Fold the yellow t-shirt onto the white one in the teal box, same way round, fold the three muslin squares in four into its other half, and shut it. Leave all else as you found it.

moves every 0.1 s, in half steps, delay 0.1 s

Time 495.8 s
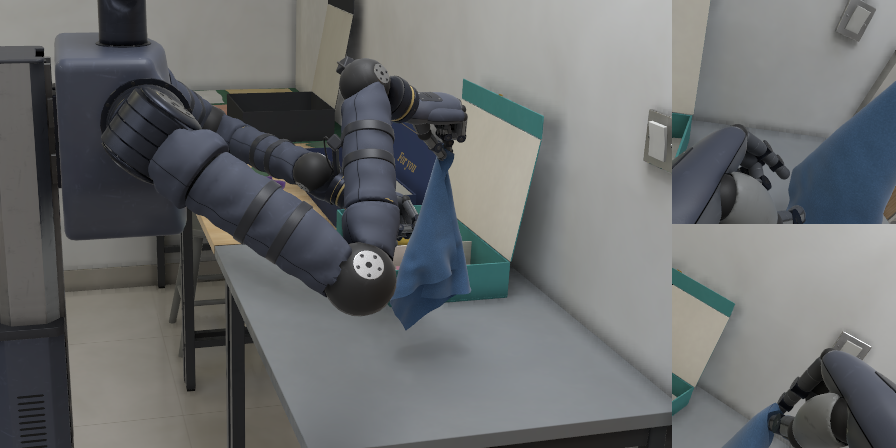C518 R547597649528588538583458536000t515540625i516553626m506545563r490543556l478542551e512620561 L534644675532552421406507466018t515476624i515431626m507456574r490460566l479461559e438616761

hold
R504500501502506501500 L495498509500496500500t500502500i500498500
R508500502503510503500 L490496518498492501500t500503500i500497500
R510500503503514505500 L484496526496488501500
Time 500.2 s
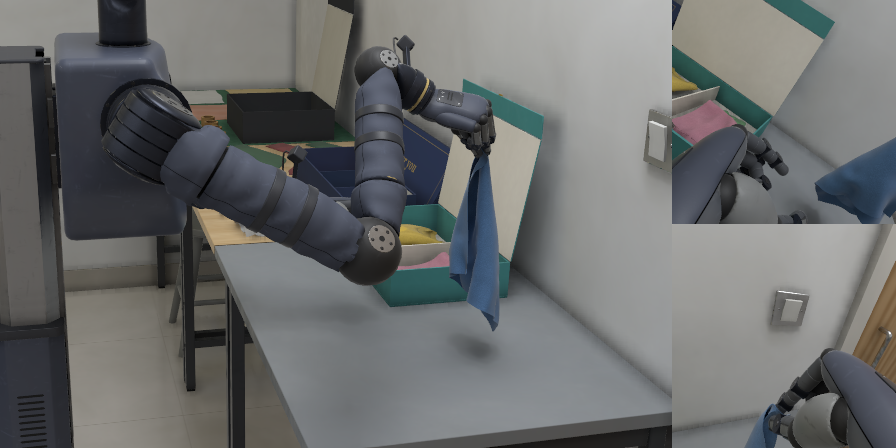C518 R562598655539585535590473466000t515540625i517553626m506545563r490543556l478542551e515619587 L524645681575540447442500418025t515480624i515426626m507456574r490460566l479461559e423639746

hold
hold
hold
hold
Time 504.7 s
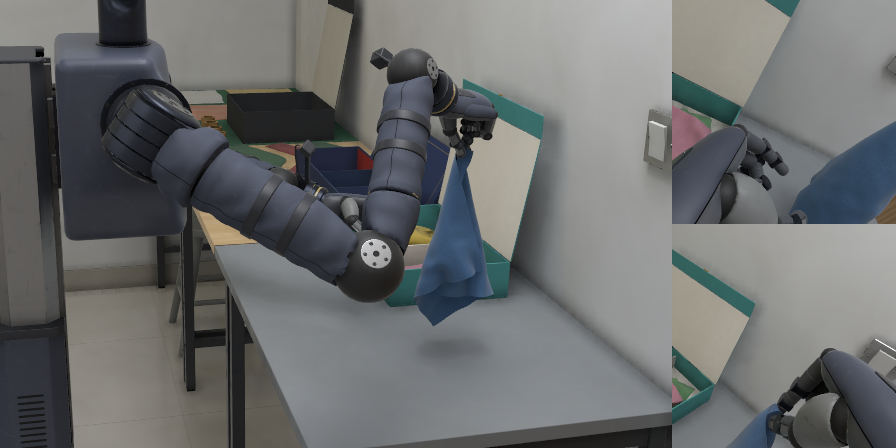C518 R554597654512592539576467556000t514540625i517553626m506545563r490543556l478542551e514616564 L527646686552537423417500444025t515480624i515426626m507456574r490460566l479461559e421623760

R492500500496468493500 L505500506498512499500
R490500499496468493500 L505502506500512500500
R492498500496468493500 L505500506500512500500
R492498500498466493500 L506500506500512500500
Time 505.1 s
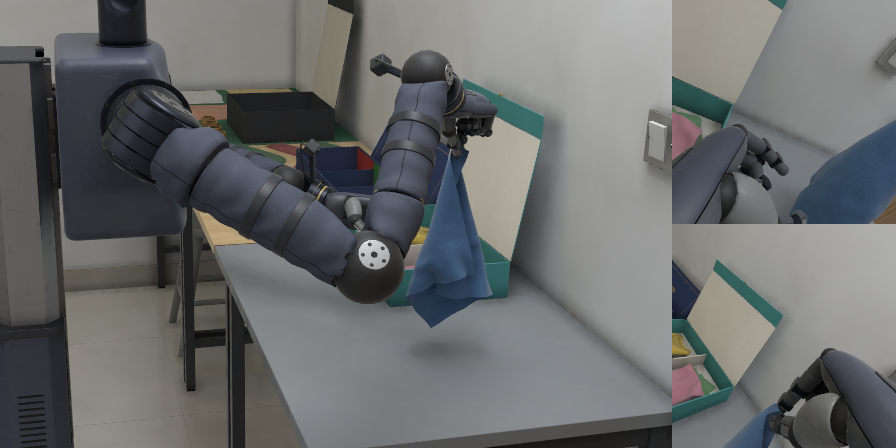C518 R552597654508592538559465573000t514540625i517553626m506545563r490543556l478542551e514615562 L528646687546537419413500451025t515480624i515426626m507456574r490460566l479461559e422619762

R492500500498466493500 L505502504500514500500
R492500500496468493500 L505502506500512500500
R492500500496468493500 L505500506500512500500
R489500501496468493500 L505502506500512500500
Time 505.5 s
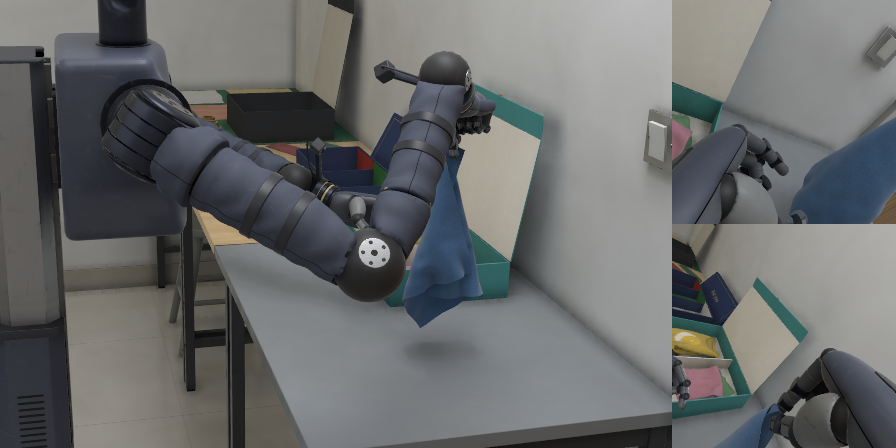C518 R551597653504593537537464586000t514540625i517553626m506545563r490543556l478542551e515614562 L528646688538536415409500459025t515480624i515426626m507456574r490460566l479461559e424615764

R489500501495468494500 L505500506498512499500
R492500500495468494500 L505502504498512499500
R492498498498466493500 L505500504500512500500
R492500498498466493500 L505500504500512500500
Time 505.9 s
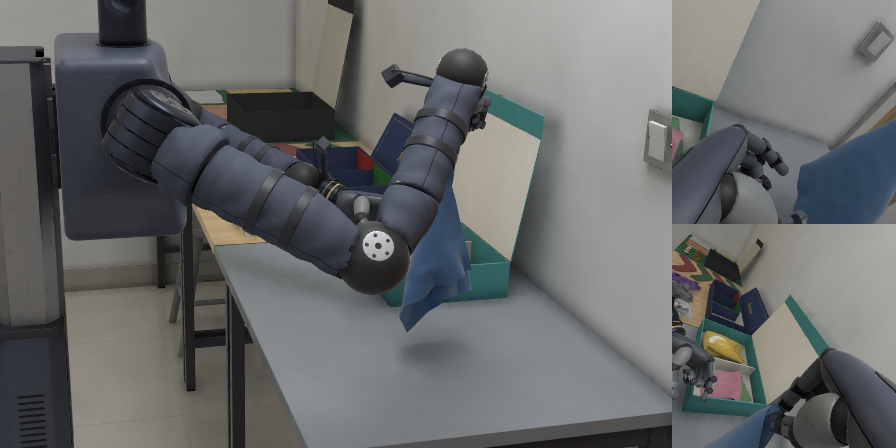C518 R549597653500594535514466593000t513540625i517553626m506545563r490543556l478542551e516612564 L529647689530536412405500468025t515480624i515426626m507456574r490460566l479461559e427611766

R492500498496468493500 L506500506500512500500
R492500500498468491500 L505502506500514500500
R492500500501468490500 L505502504500512500500
R492500498501468490500 L505502504500512500500
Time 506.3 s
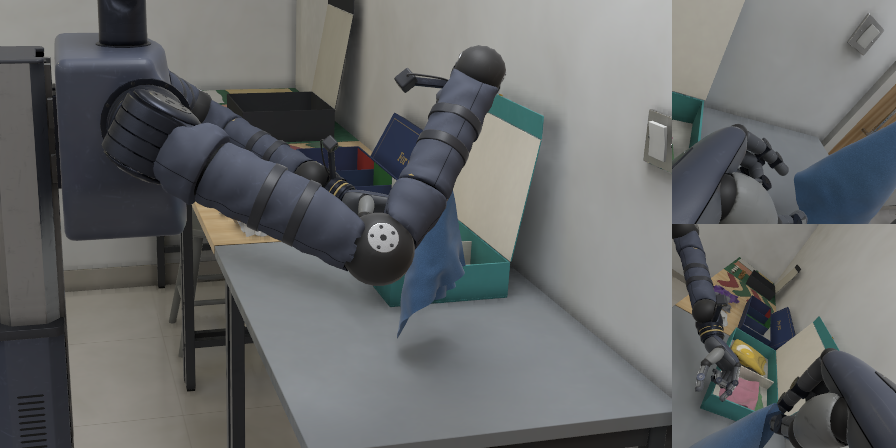C518 R547597653498594533489467594000t513540625i517552626m506545563r490543556l478542551e518610567 L530647690522535409403500477025t515480624i515426626m507456574r490460566l479461559e432606767

R490498497501468490500 L506500502500512500500
R490498497501468490500 L507500504500512500500
R492500498501468490500 L507502504500512500500
R492500498501468490500 L505500504498512499500
